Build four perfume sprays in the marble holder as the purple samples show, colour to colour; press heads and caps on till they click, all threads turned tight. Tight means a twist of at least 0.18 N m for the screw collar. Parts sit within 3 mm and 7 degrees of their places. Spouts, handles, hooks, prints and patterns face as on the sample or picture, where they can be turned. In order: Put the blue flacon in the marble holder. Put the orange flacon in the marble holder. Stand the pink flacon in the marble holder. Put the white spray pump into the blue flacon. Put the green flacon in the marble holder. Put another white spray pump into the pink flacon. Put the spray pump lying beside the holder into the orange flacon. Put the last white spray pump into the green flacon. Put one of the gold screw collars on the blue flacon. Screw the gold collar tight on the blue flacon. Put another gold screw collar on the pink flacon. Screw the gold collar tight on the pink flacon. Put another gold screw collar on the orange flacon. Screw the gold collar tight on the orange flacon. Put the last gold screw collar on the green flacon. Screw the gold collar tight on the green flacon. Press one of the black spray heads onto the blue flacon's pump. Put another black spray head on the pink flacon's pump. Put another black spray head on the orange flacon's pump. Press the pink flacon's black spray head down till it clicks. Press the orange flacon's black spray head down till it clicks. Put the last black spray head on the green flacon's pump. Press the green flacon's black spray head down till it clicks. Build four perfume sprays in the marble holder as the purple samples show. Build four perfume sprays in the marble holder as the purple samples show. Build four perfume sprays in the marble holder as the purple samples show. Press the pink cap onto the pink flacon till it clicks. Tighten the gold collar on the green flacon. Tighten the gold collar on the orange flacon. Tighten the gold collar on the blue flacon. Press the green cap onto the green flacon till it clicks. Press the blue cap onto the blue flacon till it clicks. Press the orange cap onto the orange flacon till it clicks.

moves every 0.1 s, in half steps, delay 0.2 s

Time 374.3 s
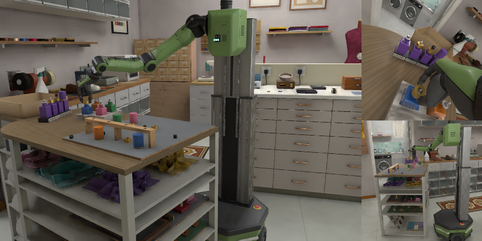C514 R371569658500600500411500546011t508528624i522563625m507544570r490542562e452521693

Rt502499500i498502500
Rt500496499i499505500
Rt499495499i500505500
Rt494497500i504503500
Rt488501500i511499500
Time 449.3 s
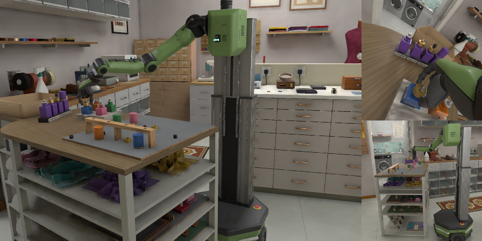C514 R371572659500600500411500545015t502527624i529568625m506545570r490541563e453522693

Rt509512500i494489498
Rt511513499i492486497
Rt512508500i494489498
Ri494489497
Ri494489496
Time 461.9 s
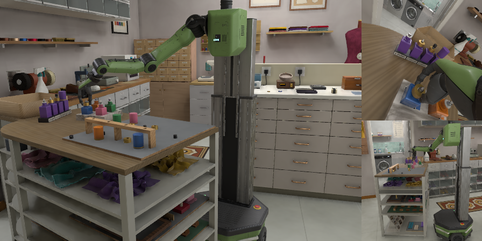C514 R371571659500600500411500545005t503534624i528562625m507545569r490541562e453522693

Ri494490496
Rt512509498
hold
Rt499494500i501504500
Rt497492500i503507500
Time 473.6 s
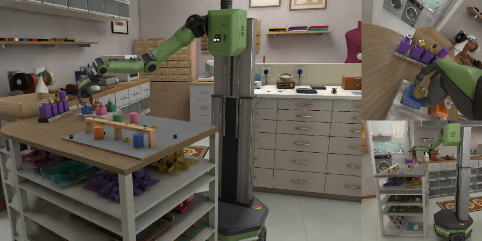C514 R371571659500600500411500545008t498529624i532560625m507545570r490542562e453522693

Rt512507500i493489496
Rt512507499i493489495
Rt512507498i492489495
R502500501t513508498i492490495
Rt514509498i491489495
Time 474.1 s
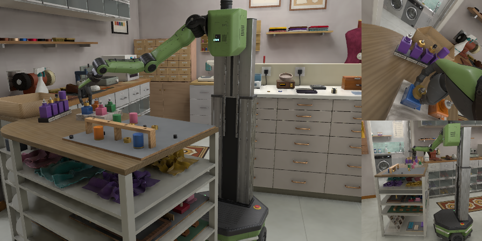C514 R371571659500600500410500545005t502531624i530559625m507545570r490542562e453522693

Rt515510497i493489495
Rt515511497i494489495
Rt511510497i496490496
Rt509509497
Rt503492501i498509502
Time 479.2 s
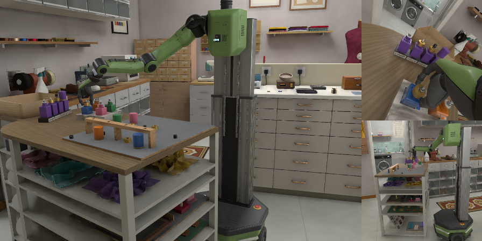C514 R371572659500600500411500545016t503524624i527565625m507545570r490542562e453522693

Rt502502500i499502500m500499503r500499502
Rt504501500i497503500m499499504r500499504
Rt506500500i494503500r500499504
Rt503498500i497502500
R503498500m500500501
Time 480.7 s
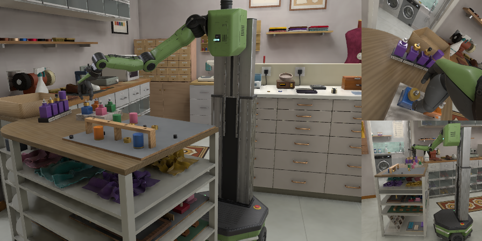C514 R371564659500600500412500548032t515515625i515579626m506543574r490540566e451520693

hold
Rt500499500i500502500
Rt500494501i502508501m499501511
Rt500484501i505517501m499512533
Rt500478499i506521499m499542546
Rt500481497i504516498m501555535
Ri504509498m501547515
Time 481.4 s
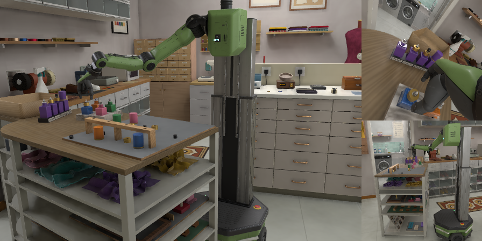C514 R371563659500600500412500548046t515507626i517589627m505545590r490540566e451520694

Rm501525502
hold
hold
hold
hold
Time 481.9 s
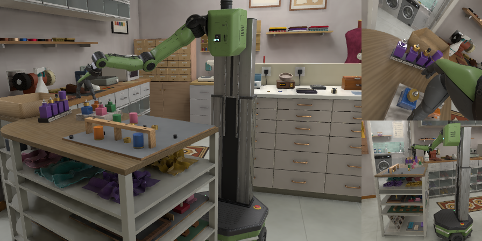C514 R371563659500600500412500548096t515488623i523606624m506606625r490540566e451520694

R500504500501496498500t500511502i500495501m500495500
R501508498504494498500t500518502i500488501m500488500
R501510498504492498500i500487501m500488500
R501508498504492498500t500511500i500489500m500488500
R501508498504490498500t500511500i500489500m500488500
R500508497503490500500t500513500i500490500m500488500
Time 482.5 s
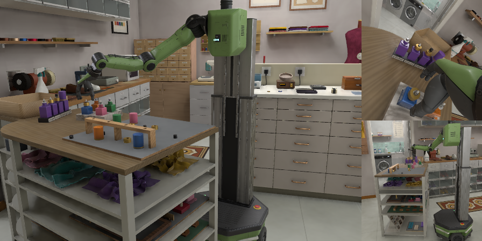C514 R371565659501600502410500544074t515505625i523592626m506594625r490540566e451520693

R501508498503492500500t500513500i500489500m500488500
R500508500504492498500i500489500m500488500
R500508500504490498500t501500500i500499500m500498500
R500508497503490500500t501505499i500497499m500496499r500500498
R501508498503492500500t500500499m500499500r500499500
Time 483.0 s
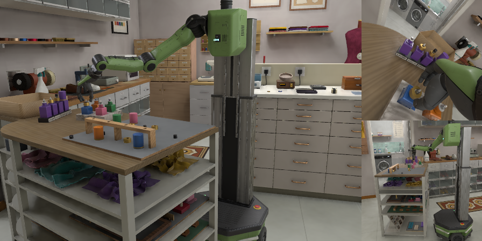C514 R371567658503600506407500537039t515521625i523575626m506575625r490540566e452521693

R501508498503492500500t500504499i500494499m500496499r500500499
R500508500504492498500t500499500i500498500m500498500r500500501
R500508500504492498500t500501500i500501500
R501508498504490498500t500506499i500499500m500497499r500500499
R501508498503490500500t500501500i500500501m501500500r501500500
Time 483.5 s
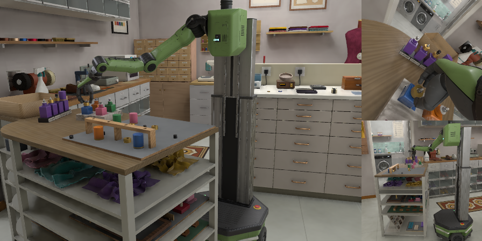C514 R371569658503600509405500530034t515523624i523572625m506572625r490540566e452521693

R501508498503490500500t500504500i500497500m500498500r500500499
R500508500503492500500t500496501i500499500m500501501r500500501
R500506500504492498500
R500504500503492500500
R501500498503494500500
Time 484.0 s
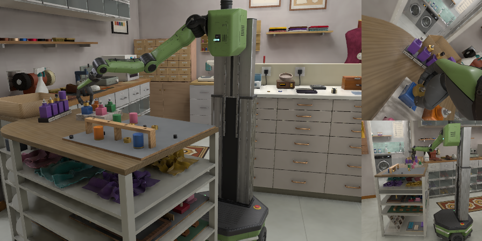C514 R371571658503599513403500522032t515524624i523571625m506571625r490540566e453522693

hold
hold
hold
R500500497499500502500
R498502496
hold
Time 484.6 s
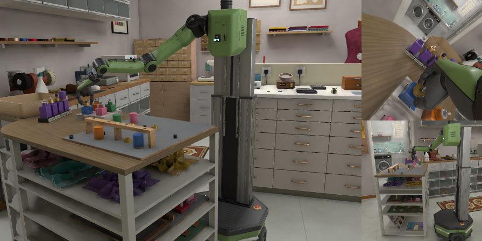C514 R371571658503599514402500519034t515522624i523571625m506571625r490540566e453522693

hold
hold
Rt500508500i500493500m500492500
Rt500512500i500489500m500488500
Rt500503500i500497500m500498500
Rt501509497i499498499m500498498r500500499
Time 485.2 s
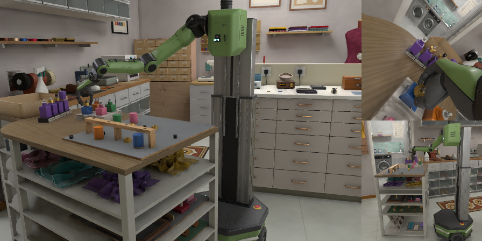C514 R371572658502599514402500519026t515526625i524567625m506567626r490540566e453522693

Rt502522492i499493497m500493495r500500497
Rt503531487i498486495m499486493
Rt503529489i498485495r500500497
Rt503526491m499486495r500500497
Rt503519494i499488497m500489497r500500497
Rr500500497
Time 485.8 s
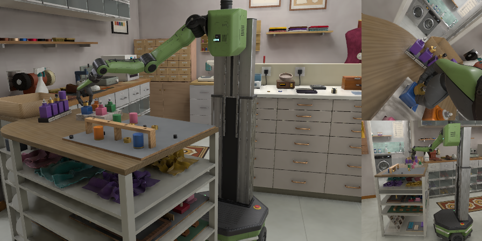C514 R371572658502599514402500519022t514530623i523567625m506566624r490540563e453522693

Rt503521493m500490496r500501497
R500498503497508500500i498489497r500501497
R501498506492520501500
R503496507485530504500
R503498507484534506500t504524492i498487496m500488495r500501499
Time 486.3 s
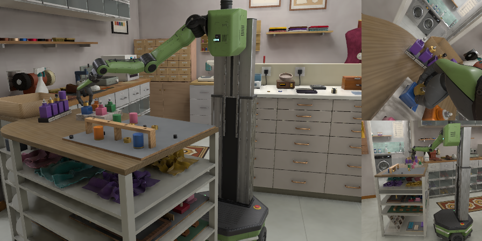C514 R371572658503599513402500520022t515529624i524566625m506566625r490541558e453522693

R501498506483534507500t505527490i498486495m500487494
R502498504483534507500t506530488i497485495m500485494r500501499
R502498504481534509500r500501499
R504498505481534513500t508530488
R504498505485526511500t510530488
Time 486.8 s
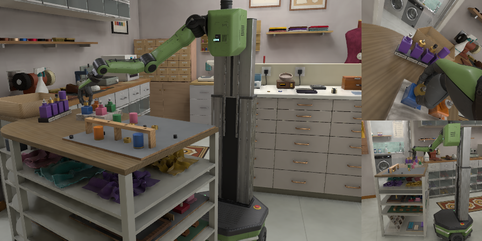C514 R371572658499600498412500547021t512529624i524565625m506566625r490542556e453522694

R502500504491514506500
hold
Rt512530488
hold
Rt507516496i499493498m499492497
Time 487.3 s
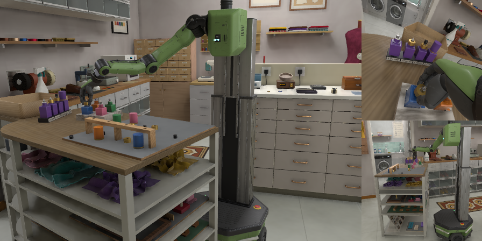C514 R371572658491599489421500561021t510529623i524564625m507566625r490543555e454524696

Rt499500500i500499500m500499500
Rt500499500i500502500m500501500
Rt500498500i500503500m500503500
Rt501497500i500504500m500504500
Rt502494500i500506500m500505500r500499503
Rt504494500r500498506
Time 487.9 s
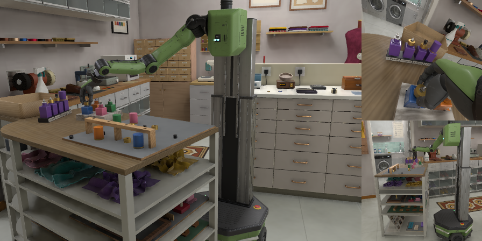C514 R371572659491599489421500562026t510526624i524567625m506567625r490543555e454524696

Rt504497500r500497506
Rr500499506
Rr500500504
Rr500500503
hold
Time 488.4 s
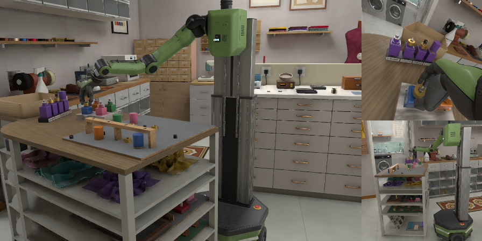C514 R371572659491599489421500562037t514521624i524572625m506572625r490540563e454524696

Rr500500501
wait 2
R501478498502502501500
R501456498
R500440500503504500500
R502442501503504500500
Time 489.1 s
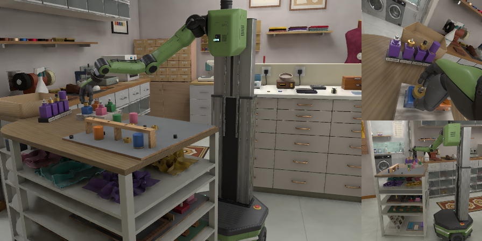C514 R371569659491599489422500562037t514521624i524572625m506572625r490540566e453524696

R500462500
R501486498
hold
hold
R502500501i499502501m500499500
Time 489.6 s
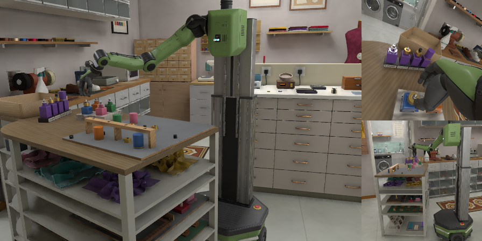C514 R371560659491599491423499564037t514521624i524572625m506572625r490540566e451521696

Rt500493502i498510502m499492496
Rt500481502i495521502m499478479
Rt501473500i495527499m500473459
Rt501476497i494521496m500482461
R500500500m500497477
Rm501499491
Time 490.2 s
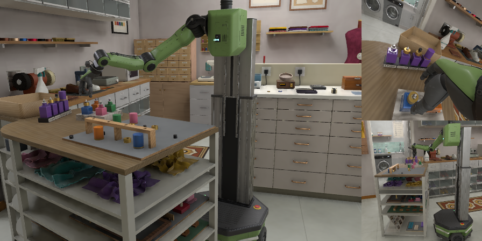C514 R371560659490599491423498564055t514502626i520595627m505549601r490540566e451521696

Ri499501500m501500495
hold
Rm500500498
R504498491500496500500t500513501i500492501
R509498477500488500500t500517501i500488501
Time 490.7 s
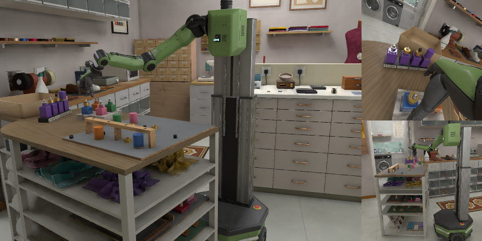C514 R371560659490599491423498564072t515488623i516605624m506544575r490540566e451521696

R519496459503478500500t500515500i500489500
R527494443503468500500t500513500i500493499
R535494432503462500500i500491499
R542496427503460500500t500508500i500488500
R547498426503460500500t500505500i500490500
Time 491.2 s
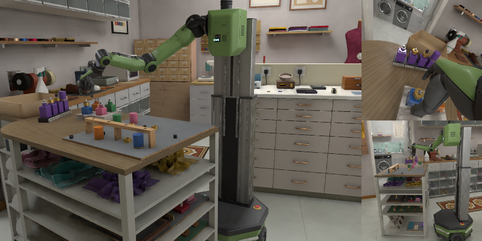C514 R374559652492599491415498552045t515507624i516590625m506543574r490540566e453523695

R549500427503460500500
R555504428503460500500t500503500i500497500
R559506429504458501500t501514498i501487498m500500497r500500498
R562508431503458502500t500503500i500495500m500500499r500499500
R565510435503460502500t500497500i499504500m500500501r500500501
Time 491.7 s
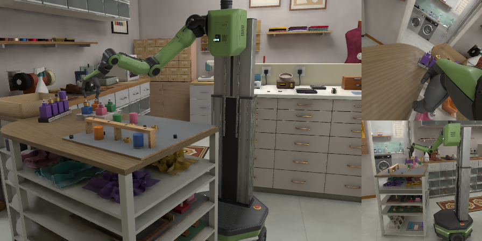C514 R386559634496600492402497519030t515516624i516578625m506543574r490540566e458528690

R571514440504460501500t499493501
R576514441504460501500
R579518446504460501500
R582524450504460501500
R584528456507460500500
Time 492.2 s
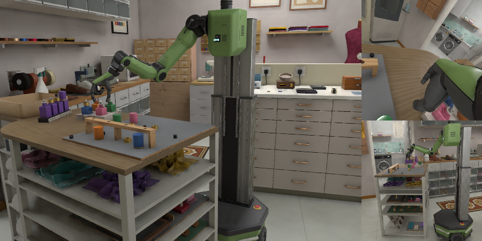C514 R403561618497600494402496483029t515517624i515577625m506543574r490540566e466535686

R588530461507460500500
R586534467506462499500
R582540474504466501500
R567544481504472501500
R552548488503478500500
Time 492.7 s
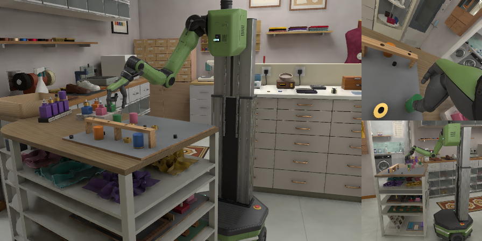C514 R425568608498600499414497450030t515516624i515578625m506543574r490540566e478544684

R537546492503484500500
R525540496501490498500
R514528498501494498500
hold
hold
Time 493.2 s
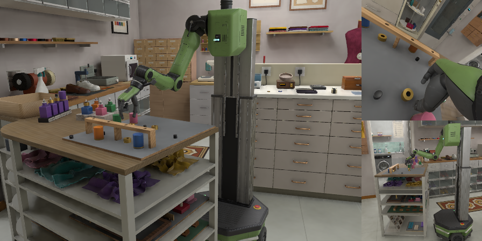C514 R437579605498600501424499435030t515516624i515578625m506543574r490540566e487549686

hold
R506510495498500499500
R511520491498498499500
R513526492500498497500
R509526494500498497500
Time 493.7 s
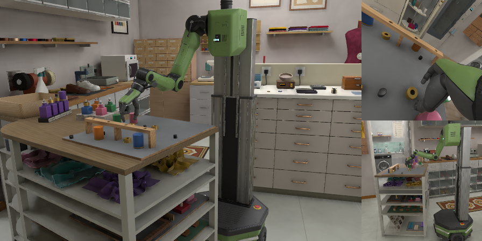C514 R438582605499600501425499434030t515516624i515578625m506543574r490540566e488549686

R505522496
R501518498
R500510500
hold
hold
